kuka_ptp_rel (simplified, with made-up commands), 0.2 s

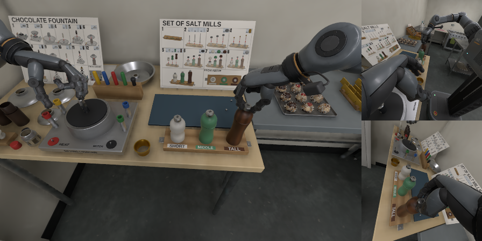R joints 119 98 -125 115 -51 42 143, 482 -193 1056, -1 0 -100, 59 81 0, 16, tips 16 31 123, 25 63 124, 6 64 124, -14 43 56. L joints 41 77 -33 75 -41 103 146, 455 293 1112, -64 -32 -70, -44 90 0, 56, tips 16 -10 124, 27 -83 125, 6 -83 124, -13 -40 67. Torso joints 644. Base. Head 0 49. Camera 129 0 1396, 66 0 -75, 0 -100 0

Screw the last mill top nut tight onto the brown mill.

R: PTP_REL {A1 0.10, A2 -0.39, A3 0.17, A4 -0.18, A5 0.09, A6 0.03, A7 0.30}
R: GRIP(1.2)
L: GRIP(55.9)
